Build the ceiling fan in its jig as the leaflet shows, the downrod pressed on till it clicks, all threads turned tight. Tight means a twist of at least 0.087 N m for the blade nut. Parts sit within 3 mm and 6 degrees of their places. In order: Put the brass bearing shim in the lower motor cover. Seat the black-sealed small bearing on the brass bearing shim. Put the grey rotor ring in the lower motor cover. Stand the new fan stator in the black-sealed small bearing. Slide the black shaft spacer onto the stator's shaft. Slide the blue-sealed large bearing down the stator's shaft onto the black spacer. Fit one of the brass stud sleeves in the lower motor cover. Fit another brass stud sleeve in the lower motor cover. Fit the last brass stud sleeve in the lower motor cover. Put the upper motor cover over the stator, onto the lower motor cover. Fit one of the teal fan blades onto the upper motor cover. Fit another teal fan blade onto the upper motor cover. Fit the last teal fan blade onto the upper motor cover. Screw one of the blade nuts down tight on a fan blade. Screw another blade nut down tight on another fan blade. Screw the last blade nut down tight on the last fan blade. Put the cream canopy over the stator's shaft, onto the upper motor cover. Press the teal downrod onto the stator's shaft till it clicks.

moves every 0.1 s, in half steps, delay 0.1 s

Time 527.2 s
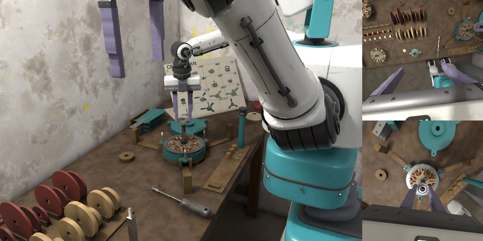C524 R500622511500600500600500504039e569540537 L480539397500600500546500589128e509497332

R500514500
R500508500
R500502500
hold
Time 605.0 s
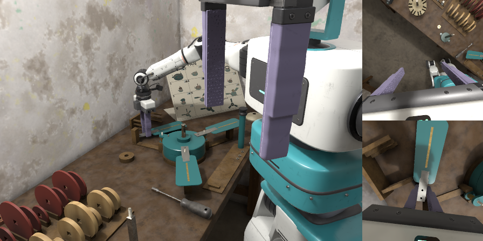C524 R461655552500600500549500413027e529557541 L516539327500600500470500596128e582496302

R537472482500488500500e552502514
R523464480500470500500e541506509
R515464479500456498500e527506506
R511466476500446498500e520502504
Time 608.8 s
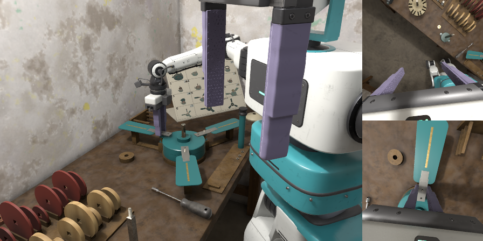C524 R477640524500600500546500589027e548558545 L516539327500600500470500596128e582497302

R500504500
R500508500
R500510500
R500508500
R500504500
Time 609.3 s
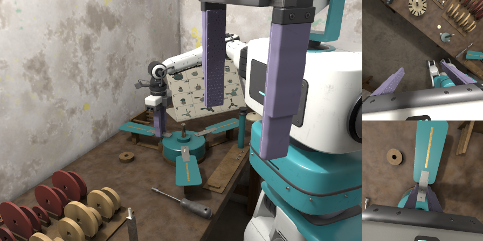C524 R477642524500600500546500589027e547558545 L516539327500600500470500596128e582497302

R500502500
hold
hold
R500502500500500500513
hold
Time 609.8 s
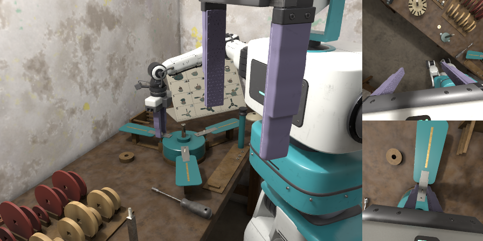C524 R477642524500600500546500589027e547558545 L516539327500600500470500596128e582497302

hold
hold
hold
hold
hold
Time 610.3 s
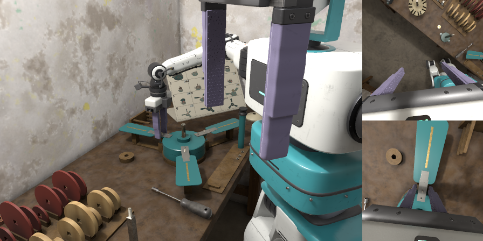C524 R477642524500600500546500589040e547558545 L516539327500600500470500596128e582497302

hold
R500488500
R500474500
R498458500
R500448500
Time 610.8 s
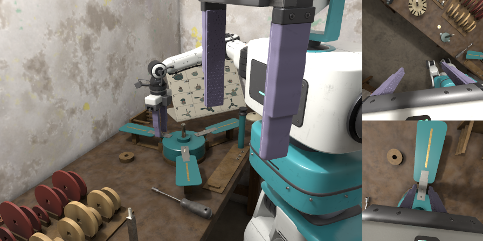C524 R477638524500600500546500589040e548558545 L516539327500600500470500596128e582497302

R500456500
R500470500e500508498
R500486500
hold
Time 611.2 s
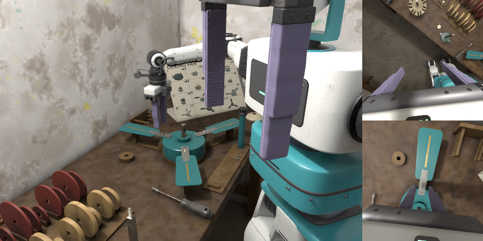C524 R477629524500600500546500589040e549558545 L516539327500600500471500596128e582496302

hold
hold
B500500499
B497500492
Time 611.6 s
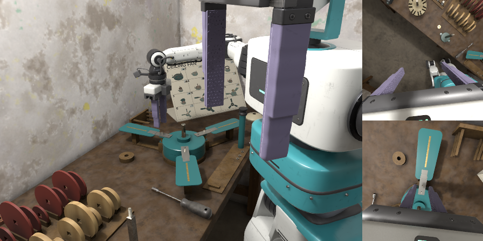C524 R477630524500600500547500589040e549559545 L516539327500600500471500596128e582496302

B492500480
B486500465
R503500503 L502498502 B482501452
R503500503 B478501442
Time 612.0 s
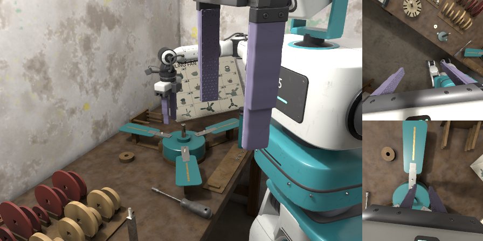C524 R494630536500600500555500583040e568558550 L513539336500600500480500598128e576496304

L500500502 B475501435
R502498500 B473502431
B473502429
B474502431
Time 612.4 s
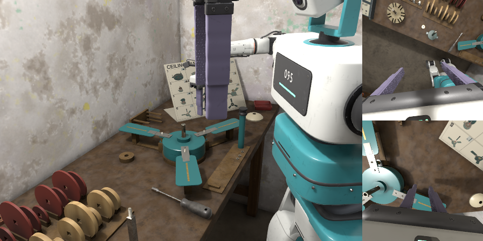C524 R539629557500600500573500568040e609559552 L510539358500600500504500600128e565496311

B476502436
B479501444
B483501455
B487500468
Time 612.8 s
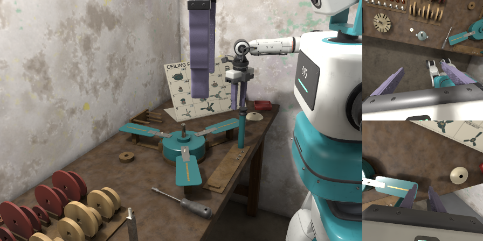C524 R569629563499600500583501556040e642559548 L510539372500600500519500598128e556496318

R496500499 L498502498 B493500481
hold
R496502499 L497500497
hold
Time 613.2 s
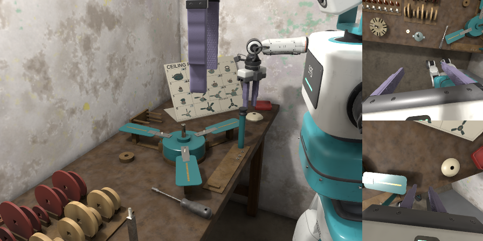C524 R575629564500600500585500553040e648558546 L510539374500600500522500597128e555496319

hold
hold
hold
hold
R497490487500502500500
